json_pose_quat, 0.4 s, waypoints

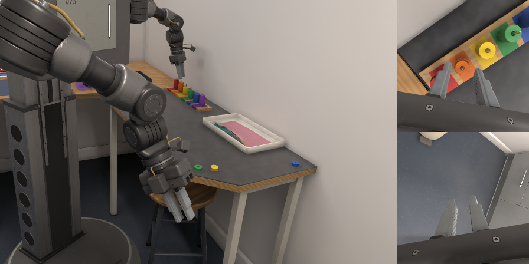R 608 -178 91, 52 5 -85, 84 10 53, 21. L -51 798 104, 25 8 -97, 26 -97 -1, 36. Base. Camera 918 -718 563, -44 81 -40, 85 51 10
{"right": {"position": [0.608, -0.178, 0.091], "rotation": [0.184, 0.641, 0.717, 0.203], "gripper": 0.021}, "left": {"position": [-0.051, 0.798, 0.104], "rotation": [0.022, -0.983, -0.128, -0.130], "gripper": 0.036}, "base": [0.000, 0.000, 0.000]}

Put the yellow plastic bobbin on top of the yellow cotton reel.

{"right": {"position": [0.608, -0.178, 0.090], "rotation": [0.183, 0.641, 0.718, 0.201]}, "left": {"position": [-0.051, 0.798, 0.111], "rotation": [0.017, -0.983, -0.124, -0.133]}, "base": [0.000, 0.000, -0.001]}
